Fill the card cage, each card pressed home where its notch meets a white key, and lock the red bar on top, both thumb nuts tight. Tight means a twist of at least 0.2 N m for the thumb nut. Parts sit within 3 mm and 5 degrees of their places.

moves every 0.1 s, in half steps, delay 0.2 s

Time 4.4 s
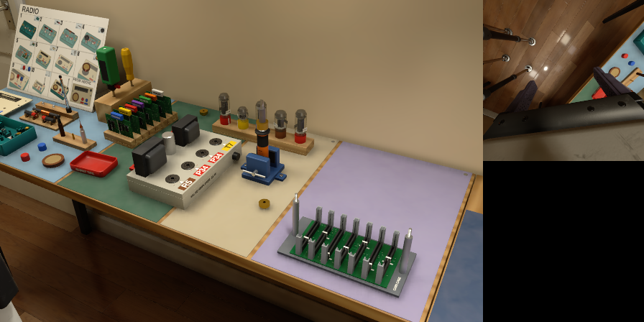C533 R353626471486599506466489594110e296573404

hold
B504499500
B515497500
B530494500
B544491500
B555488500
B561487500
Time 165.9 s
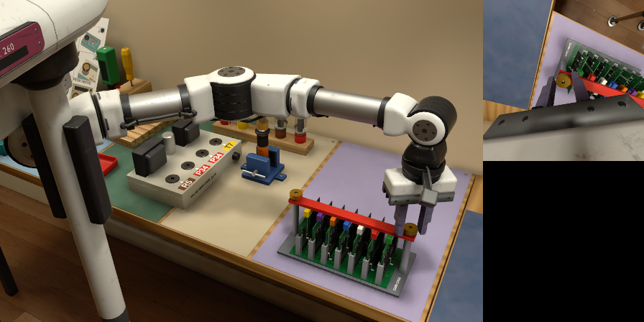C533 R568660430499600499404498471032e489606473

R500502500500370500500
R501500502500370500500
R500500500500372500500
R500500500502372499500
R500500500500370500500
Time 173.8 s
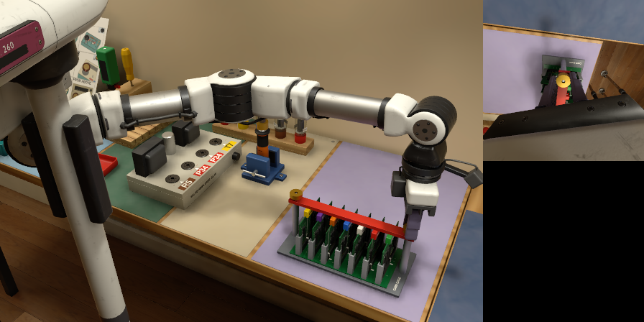C533 R568660430499600499473498404024e489606473

R499500498500610500500
R499500498500610500500
R499500498500612500500
R499500498500612500500
R499500498500612500500
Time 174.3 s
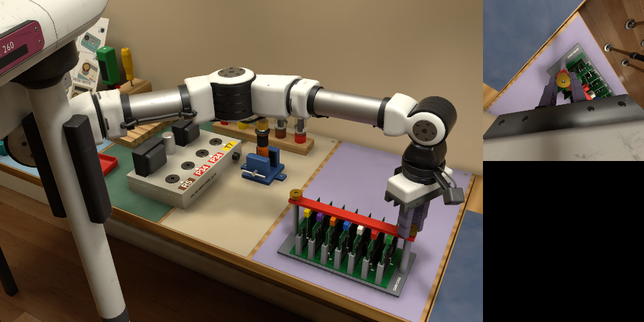C533 R568660430499600499406499466024e489606474

R499500498500612500500
R499500498500610500500
R499500498500602500500
R499500498500594500500
R499498498500590500500
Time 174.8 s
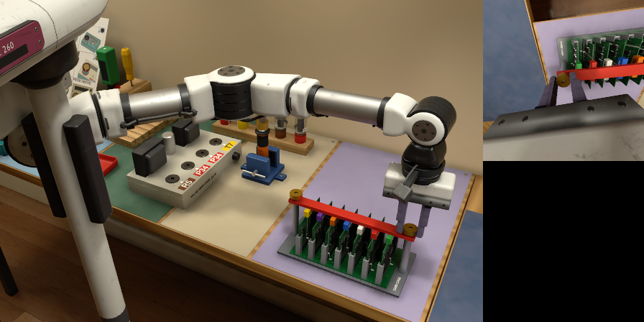C533 R568660430499600499417500555024e489605474

R499498498500588500500
R499498498500590500500e502508499
R500500500500590500500
R500500500500588500500
R500500500500582500500
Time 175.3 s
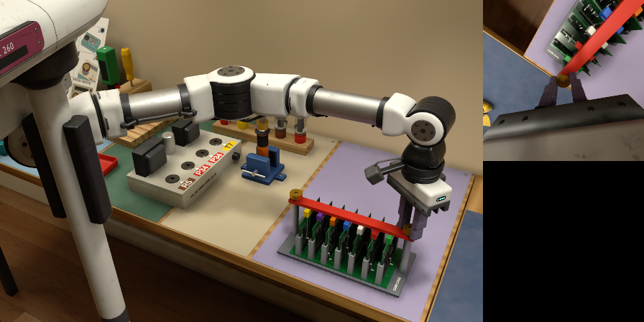C533 R568660430499600499477501597024e489606474

R500500500500556500500
R500500500500526500500
hold
hold
R500500500500524500500
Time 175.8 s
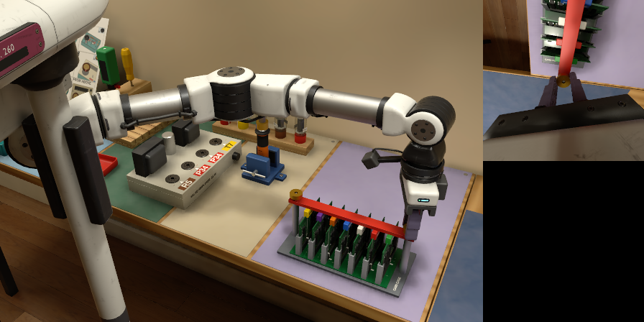C533 R568660430499600499515501599025e489606474

R500500500500542500500
R500500500500536500500
hold
hold
hold
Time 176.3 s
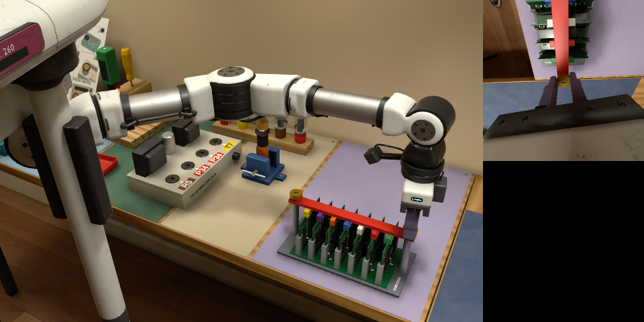C533 R568660430499600499534502594024e489606474

R499500498500502500516
hold
hold
R500500500
hold
hold
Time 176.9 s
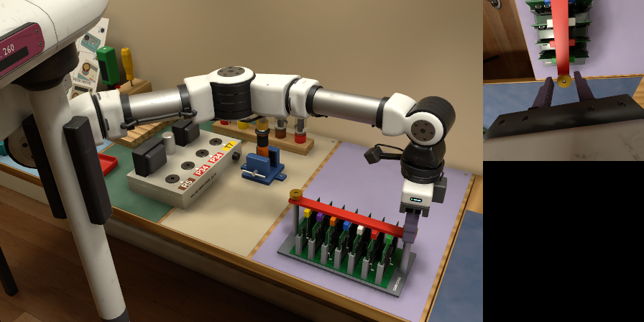C533 R568660430499600499535502594040e489606474

R500488500
R500468500
R497444499501500497500
R493428500499500491500
R485418502498500480500
R473418505497500467500
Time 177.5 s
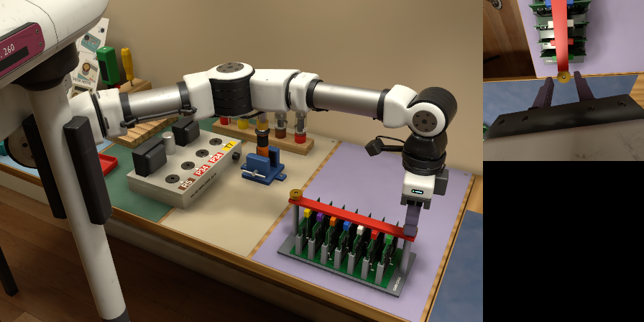C533 R568652429501600499535501594040e488601476

R463424503496500458500
R458436504495502456500e444482598
R464448502494502459500e450496581
R470462501495502468500
R479478501497500479500
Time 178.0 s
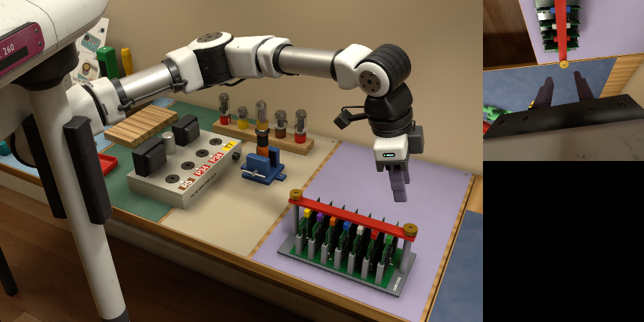C533 R560633431532595496535493594040e477595498

R490490499
hold
hold
hold
hold
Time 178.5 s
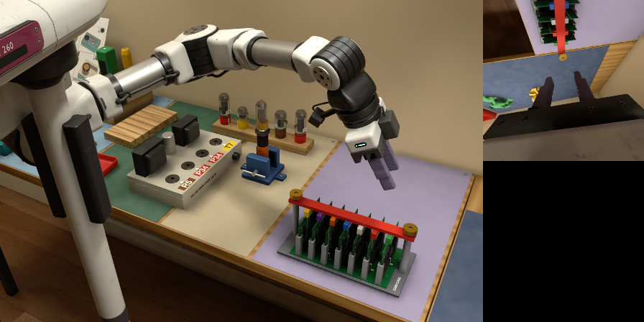C533 R556629431544590494533490594040e473595502

hold
hold
hold
hold
hold
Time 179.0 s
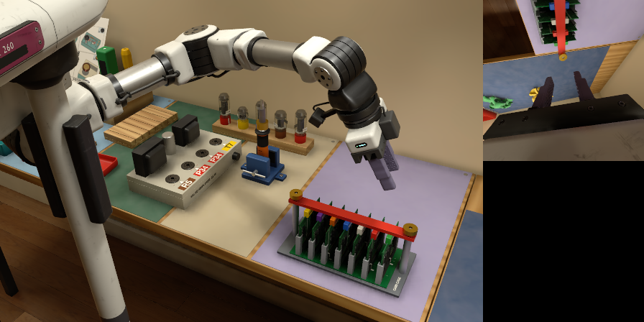C533 R556629431544590494533491594040e473595502

hold
hold
